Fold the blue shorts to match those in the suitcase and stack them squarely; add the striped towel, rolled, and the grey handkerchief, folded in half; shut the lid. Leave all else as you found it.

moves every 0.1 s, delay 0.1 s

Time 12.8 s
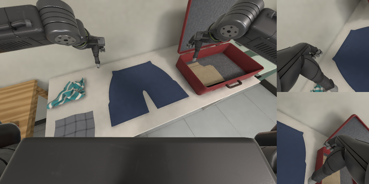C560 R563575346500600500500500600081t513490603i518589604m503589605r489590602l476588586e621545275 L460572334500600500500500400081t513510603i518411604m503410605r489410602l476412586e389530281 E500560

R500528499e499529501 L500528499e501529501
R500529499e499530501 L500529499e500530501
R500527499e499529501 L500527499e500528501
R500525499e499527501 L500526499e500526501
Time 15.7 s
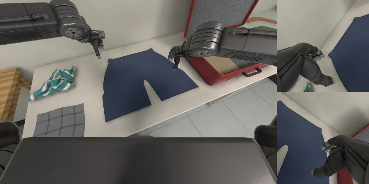C560 R540584335500600500491500600055t513508605i518574606m503575605r490577602l477578590e614538284 L454578351500600500505500400054t513492605i518426606m503425605r490423602l478424591e392526283 E500560

R456520477500495501500e467475527 L491517528501497500500m500499500
R456520477500495500500m500501500e461475529 L492517528501497500500l499497499e509513514
R456520477499495500500e455475529 L493518527e509515514
R456520476499495500500e450475528 L493518526500497500500
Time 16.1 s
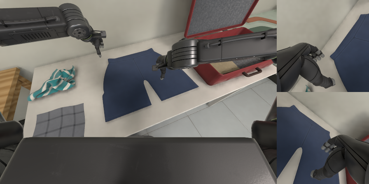C560 R525591328500600501486499599061t513503604i518576606m503577605r490577602l477578590e604530292 L451584361500600500508500400061t513497604i518424606m503424605r490423602l478424591e395529287 E500560

R456520476500495500500e447480527 L494519524
R456520476500496500500e444484526 L495519523501497500500
R456520476500496500500e444493525 L496519522
R456519477500495501500e440494520 L496520521501497500500
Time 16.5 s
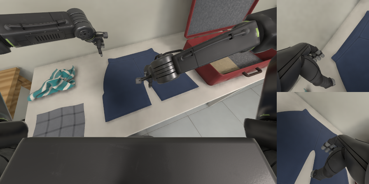C560 R511597320501600500481500598061t513503604i518576606m503577605r490577602l477578590e587523301 L449590369500600499511499401061t513498604i518424606m503424605r490423602l477423591e398532291 E500560

R456520476500495501500e440496517 L497520520
R455519476500494501500e440501514 L498520519501497500500
R453518475500494500500 L499519519
R452517474500494500500 L500519519501497500500
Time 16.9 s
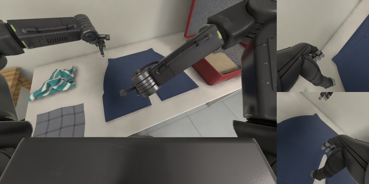C560 R497604313500600500476500597061t513503604i518576606m503577605r490577602l477578590e568521307 L448596375500600500513500401061t513498604i518424606m503424605r490423602l477423591e402536295 E500560

R451516473500494500500 L501520519
R450516472500494501500e449527507 L502520518500498500500
R451516472500494501500e455538506 L503521517500498500500
R452516472500494501500e461546505 L503522516
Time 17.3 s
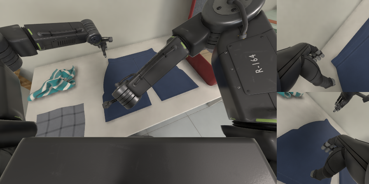C560 R481609305501600500469500595061t513503604i518576606m503577605r490577602l477578590e550527310 L448603382500600500516499401061t513498604i518424606m503424605r490423602l477423591e406540299 E500560

R454518474500494501500e461544501 L504524515501498500500
R457519476500493501500e461536496 L504525514501497500500
R462521478500493501500e467532495 L503528512
R467524481500494501500e471532494 L503531510501498501500
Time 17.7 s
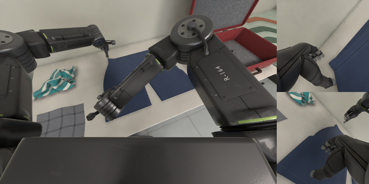C560 R466615297501600500463500593061t513503604i518576606m503577605r490577602l477578590e536540311 L449611387501600499518499402061t513498604i518424606m503424605r490423602l477423591e412544303 E500560

R474527486500496501500 L502533508
R481529489e481530493 L502535506
R488527493e489527495 L502531504
R493522495e493522496 L501525502
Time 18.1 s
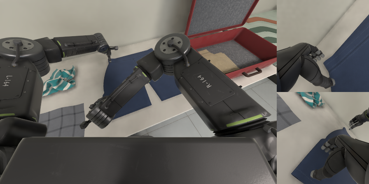C560 R458624293501600500459500591061t513503604i518576606m503577605r490577602l477578590e527549308 L450622390500600500520500402061t513498604i518424606m503424605r490423602l477423591e417550306 E500560

R496514496e496516497 L501515501
L501508499
hold
hold
